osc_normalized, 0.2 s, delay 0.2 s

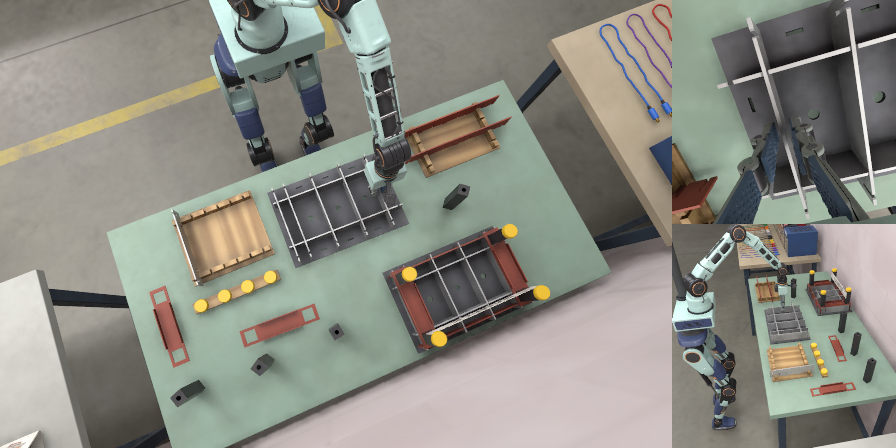R 539 155 873, 0 0 -100, -2 -100 0, 18. Base. Camera 824 -124 2031, -20 10 -98, 38 92 2

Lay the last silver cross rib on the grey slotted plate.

[-0.007, -0.020, 0.160, 0.000, 0.000, 0.000, 0.74, 0.000, 0.000, 0.000]
